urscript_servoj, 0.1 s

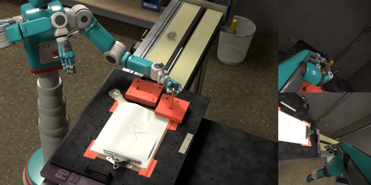R joints 125 17 -85 105 -95 95 -92, 321 21 321, 0 0 -100, 100 0 0, 63, tips 10 -8 81, 14 69 82, 3 70 83, -8 70 80, -19 69 68. L joints 23 31 29 60 109 -33 4, 433 402 156, 85 -52 11, -52 -85 5, 0, tips 11 -22 72, 12 -35 73, 4 -29 42, -6 -27 38, -14 -27 34. Torso joints 386. Camera 1568 -301 1414, -65 32 -69, 39 92 5
servoj([2.1823, 0.2977, -1.4781, 1.8382, -1.6526, 1.6554, -1.6107]) # right
rq_move(0) # right
set_thumb([0.010, -0.008, 0.081]) # right
set_index([0.014, 0.069, 0.082]) # right
set_middle([0.003, 0.070, 0.083]) # right
set_ring([-0.008, 0.070, 0.080]) # right
set_little([-0.019, 0.069, 0.068]) # right
servoj([0.3932, 0.5400, 0.5125, 1.0400, 1.9050, -0.5734, 0.0668]) # left
rq_move(255) # left
set_thumb([0.011, -0.022, 0.072]) # left
set_index([0.012, -0.035, 0.073]) # left
set_middle([0.004, -0.029, 0.042]) # left
set_ring([-0.006, -0.027, 0.038]) # left
set_little([-0.014, -0.027, 0.034]) # left
set_torso([0.386])

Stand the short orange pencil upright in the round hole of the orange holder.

servoj([0.4096, 0.5264, 0.5289, 1.0017, 1.9177, -0.5944, 0.0209]) # left
rq_move(253) # left
set_thumb([0.012, -0.029, 0.068]) # left
set_index([0.014, -0.028, 0.069]) # left
set_ring([-0.007, -0.026, 0.038]) # left
